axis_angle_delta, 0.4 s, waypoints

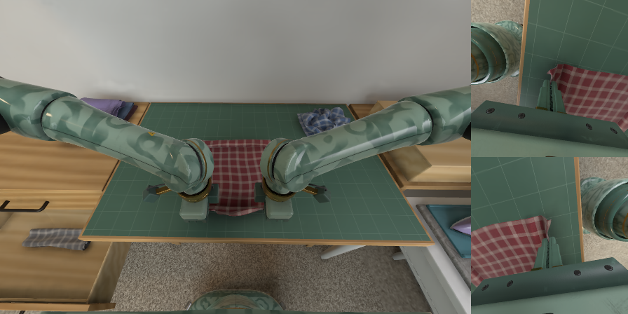R 357 -86 841, 4 1 -100, -100 1 -4, 2. L 354 81 841, 3 -1 -100, 100 -1 3, 2. Base. Head 0 52. Camera 178 0 1281, 62 0 -78, 0 -100 0

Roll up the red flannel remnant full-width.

right position: 3.5 0.0 5.2; rotation: 0.03 -1.00 0.00 4.1; gripper: 0.1
left position: 3.5 0.1 4.9; rotation: 0.09 -1.00 0.01 4.1; gripper: 0.2
base: 0.0 0.0 0.0
head: 0.0 0.1
